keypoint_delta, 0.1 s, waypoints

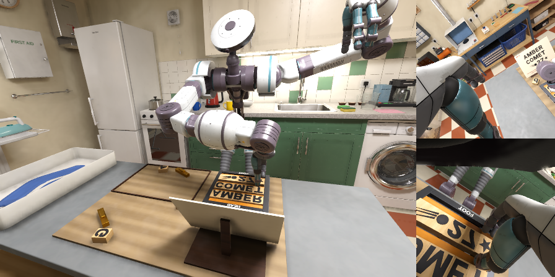R 188 419 707, 0 100 1, 30 -1 95, 49, tips 22 22 153, 30 92 155, 5 92 154. L 444 -59 646, 0 100 0, 31 0 95, 119, tips 21 14 152, 30 -130 154, 6 -130 154. Base. Camera 1288, -2 32 95, 100 5 0

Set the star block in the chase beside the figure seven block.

R500500499498500497501500505t500498500i500500500m500500500 L500500500500501500500501500 B500500500
